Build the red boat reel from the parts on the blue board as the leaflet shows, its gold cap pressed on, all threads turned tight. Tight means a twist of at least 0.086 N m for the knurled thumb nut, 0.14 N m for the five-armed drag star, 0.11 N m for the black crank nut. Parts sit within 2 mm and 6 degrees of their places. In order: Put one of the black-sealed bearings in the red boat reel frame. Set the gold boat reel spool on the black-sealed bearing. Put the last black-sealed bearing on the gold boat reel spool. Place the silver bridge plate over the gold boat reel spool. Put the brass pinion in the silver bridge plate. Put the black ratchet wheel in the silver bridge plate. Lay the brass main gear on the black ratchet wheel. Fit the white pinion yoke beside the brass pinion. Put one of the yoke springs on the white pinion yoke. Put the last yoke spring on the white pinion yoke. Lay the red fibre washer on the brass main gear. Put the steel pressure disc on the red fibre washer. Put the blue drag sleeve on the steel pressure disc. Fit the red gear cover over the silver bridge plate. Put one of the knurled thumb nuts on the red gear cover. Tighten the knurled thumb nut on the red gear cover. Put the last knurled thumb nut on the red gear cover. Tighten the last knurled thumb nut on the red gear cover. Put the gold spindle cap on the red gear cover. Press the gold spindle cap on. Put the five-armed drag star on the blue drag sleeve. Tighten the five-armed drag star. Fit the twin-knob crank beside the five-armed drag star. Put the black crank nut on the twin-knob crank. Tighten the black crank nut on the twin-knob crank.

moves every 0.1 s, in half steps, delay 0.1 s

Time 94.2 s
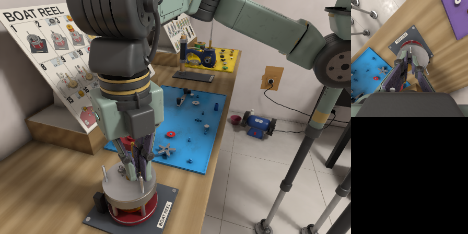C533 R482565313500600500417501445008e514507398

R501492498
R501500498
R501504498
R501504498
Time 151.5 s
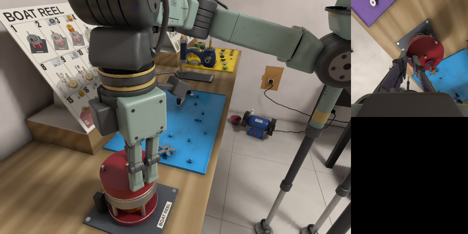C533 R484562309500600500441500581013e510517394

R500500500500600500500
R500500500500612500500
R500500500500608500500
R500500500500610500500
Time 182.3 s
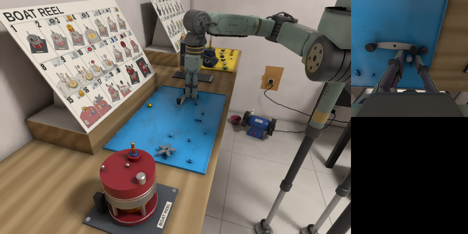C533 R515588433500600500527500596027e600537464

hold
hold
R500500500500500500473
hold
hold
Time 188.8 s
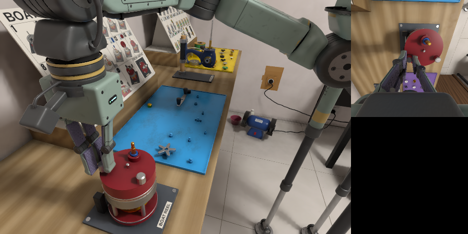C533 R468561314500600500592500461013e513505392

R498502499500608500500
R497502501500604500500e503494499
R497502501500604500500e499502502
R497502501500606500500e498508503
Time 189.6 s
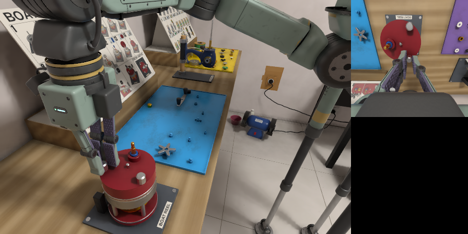C533 R468561314500600500460500408013e513505392

R499502502500606500500e500500500
R499502502502606501500e499506502
R499502502500608500500
R499502502500606500500
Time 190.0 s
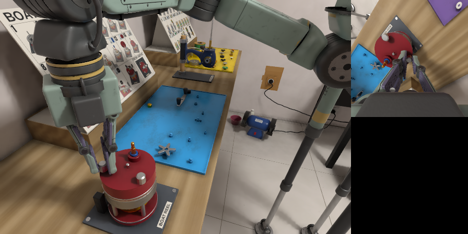C533 R468561314500600500407500464013e513505392

R499502502500596500500
R499502502500562500500
R499502502500522500500
hold
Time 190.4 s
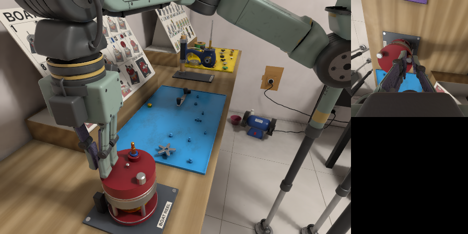C533 R468561314500600499402500520013e514502392

hold
R499502502501500498510
R499502502501500498506
hold
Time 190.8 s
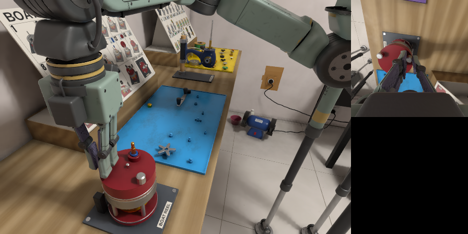C533 R467561314500600500402500520016e514502392

hold
R501500498499474502500
R501500498499432502500
R501500498500402500500
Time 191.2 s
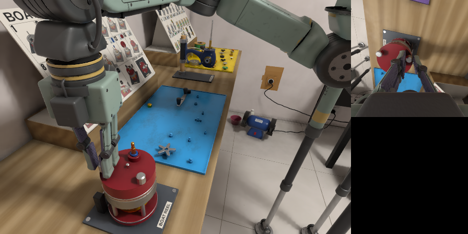C533 R467562314500600499400500506019e514502392

R498498499502392501500
R498500499502388501500
R501500498500392500500
R501502498500392500500
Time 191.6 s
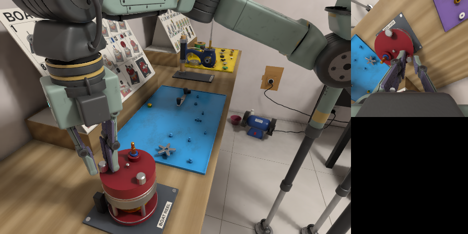C533 R467561314500600500426500433019e513506392

R500500500500390500500e491526499
R500500500500392500500
R501500498500388500500
R501500498500390500500
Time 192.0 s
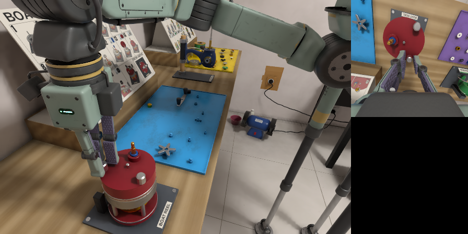C533 R467561314500600500499500400019e511512393

R500500500500392500500
R502500501500392500500
R502500501500390500500
R500500500500390500500
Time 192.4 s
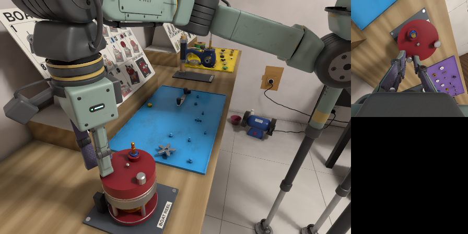C533 R468561314500600500572500431019e510515393

R500500500500392500500
R500500500500392500500
R500500500500388500500
R500500500500390500500
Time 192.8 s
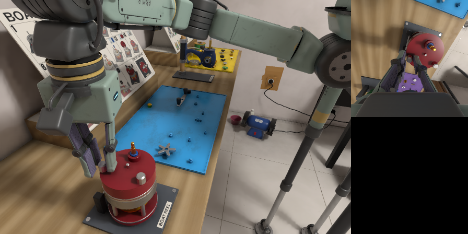C533 R468561314500600500600500505019e509517392

R502500501500390500500e504488505
R501500503500390500500
R499500502500388500500
R498502499500388500500
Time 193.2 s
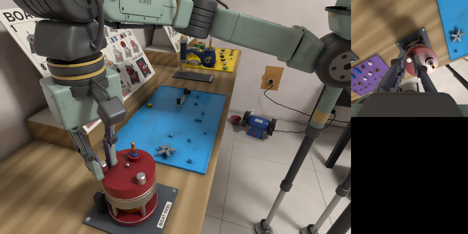C533 R468561314500600500565500576019e510517393

R500500500500390500500
R500500500500390500500e503488502
R499500502500390500500
R499498502500410500500
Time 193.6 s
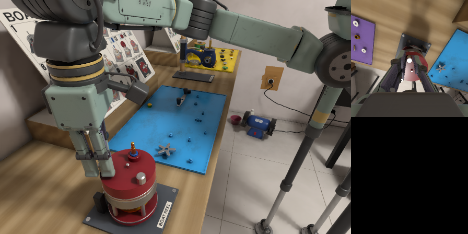C533 R468561314500600500477500597019e509517393

R500500500500446500500
R500500500500472500500
hold
hold
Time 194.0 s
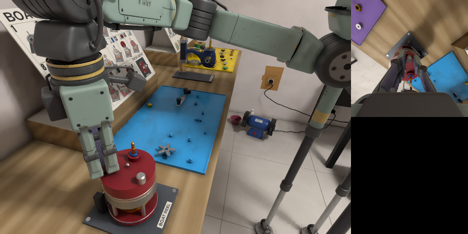C533 R468561314500600500452500588019e509518393

R500500500500500500481
hold
hold
hold
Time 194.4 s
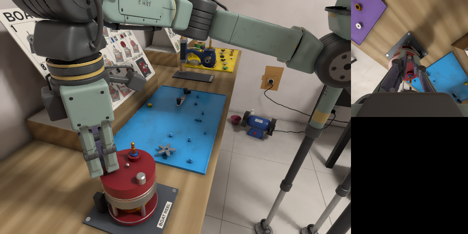C533 R468561314500600500452500588014e509518393

hold
hold
R500500500500508500500
R500500500500544500500
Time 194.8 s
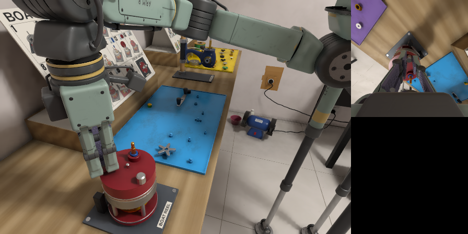C533 R468561314500600500452500588013e509518393

R500500500500582500500
R500500500500602500500
R500500500500602500500
R500500500500602500500
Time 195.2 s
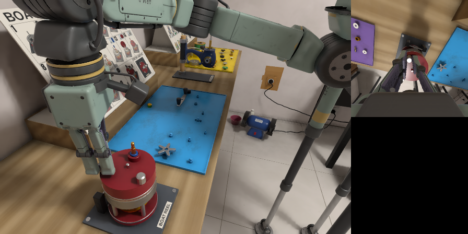C533 R468561314500600500511500599013e510516393

R500500500500602500500
R500500500500604500500
R500500500500604500500
R500500500500602500500
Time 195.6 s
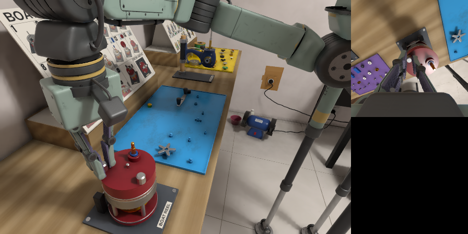C533 R468561314500600500577500564013e511513393

R500500500500604500500
R498500499500606500500
R498500499500602500500
R498500499500602500500
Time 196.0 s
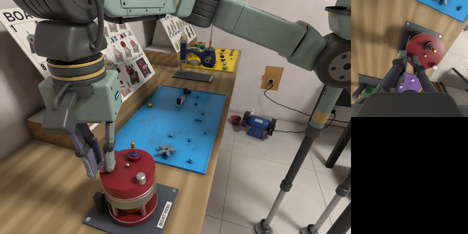C533 R468561314500600500600500492013e512509393

R498500499500606500500
R498500499500604500500
R498500499500604500500e501496498
R497500501500604500500
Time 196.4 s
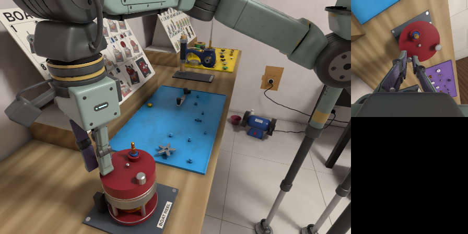C533 R468561314500600500565500424013e513505392

R497500501500604500500
R497500501500604500500e500500500
R497500501500604500500e496512502
R499500502500604500500
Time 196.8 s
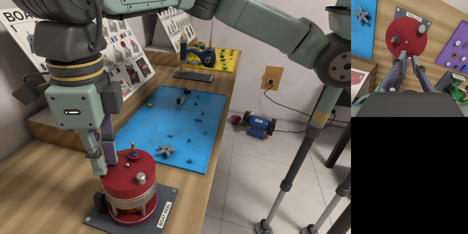C533 R468561314500600500493500400013e513505392

R499500502500604500500e500500500
R499500502500604500500e497508501
R499500502500604500500
R499500502500604500500
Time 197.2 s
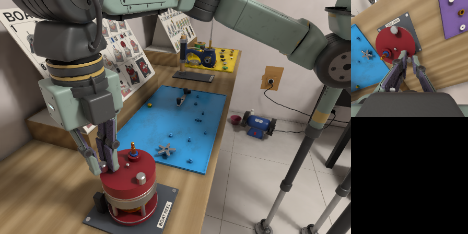C533 R468561314500600500425500433013e513506392

R499500502500606500500
R499500502500604500500
R499500502500596500500
R499500502500560500500
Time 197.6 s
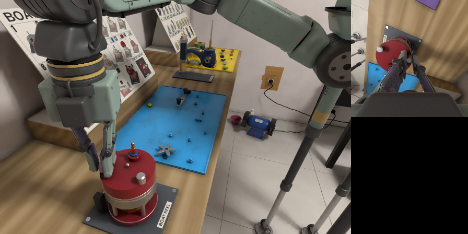C533 R468561314500600500401500513013e515500392

R499500502500522500500
hold
hold
R499500502500500500510
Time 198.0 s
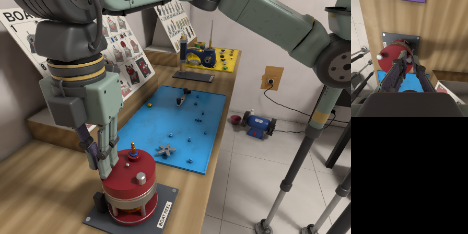C533 R468561314500600500403500523013e515499391

R499500502500500500506
hold
hold
R501500498500492500500
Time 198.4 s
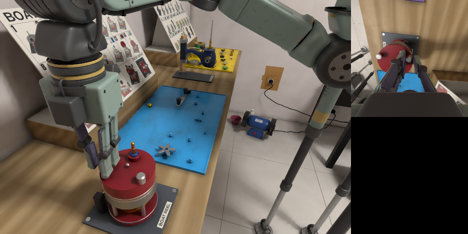C533 R467561315500600500403500523019e515499392

R501500498500454500500
R499500497500414500500
R498502499500392500500
R500500500502390501500
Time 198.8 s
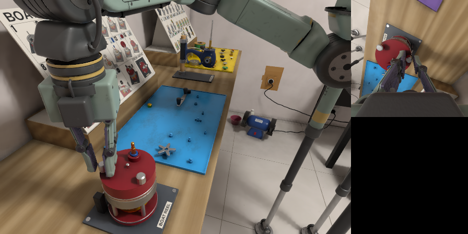C533 R467561314500600499402500481019e515501392

R500500500502388501500
R501500498500388500500
R501502498500390500500
R500500500500390500500
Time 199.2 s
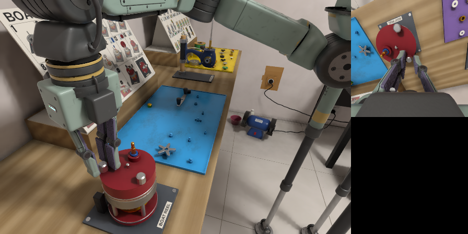C533 R467561314500600500448500415019e513506392

R500500500500388500500
R500500500500390500500
R501500498500390500500
R501500498502390501500
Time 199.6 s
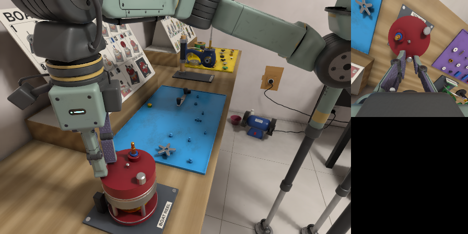C533 R467561314500600500527500404019e511510393

R502500501502390501500e495522501
R502500501500392500500
R500500500500392500500
R500500500500390500500
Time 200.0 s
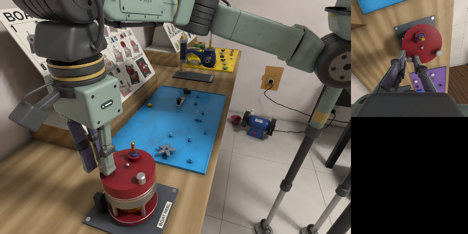C533 R468561314500600500589500454019e510515393

R500500500500388500500
R500500500500392500500
R500500500500390500500
R502500501500390500500
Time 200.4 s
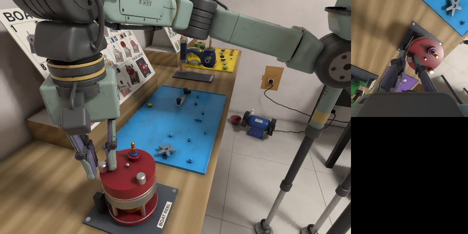C533 R468561314500600500594500534019e509517393

R501500503500390500500e502490501
R499500502502390501500
R499500502502390501500
R500502500500390500500
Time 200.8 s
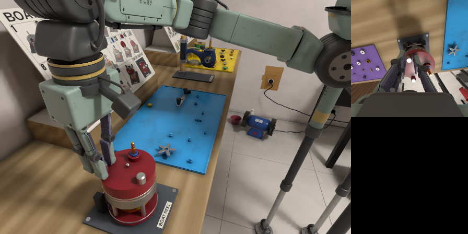C533 R468561314500600500540500592019e510517393

R498500499500390500500
R500500500500396500500
R500500500500426500500
R500500500500460500500
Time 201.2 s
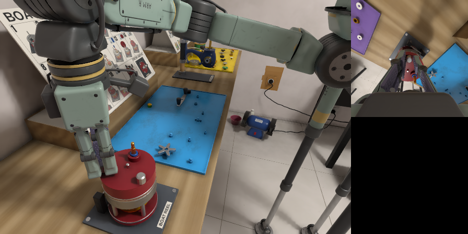C533 R468562314500600500464500593019e509520393

R500500500500484500500
R500500500
hold
R500500500500500500481
hold
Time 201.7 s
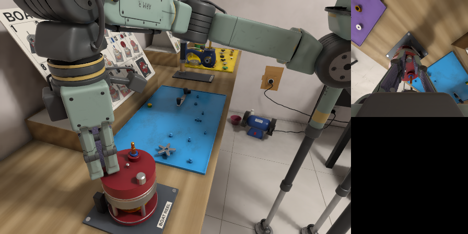C533 R468562314500600500453500588019e509520393

hold
hold
hold
hold
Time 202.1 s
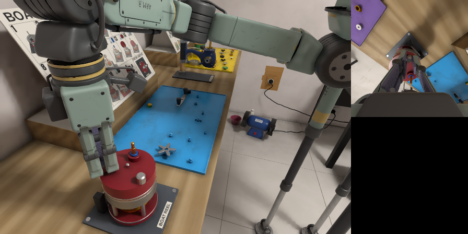C533 R468562314500600500453500588013e509520393

R500500500500508500500e502492501
R500500500500542500500e508466502
R500500500500582500500
R500500500500602500500
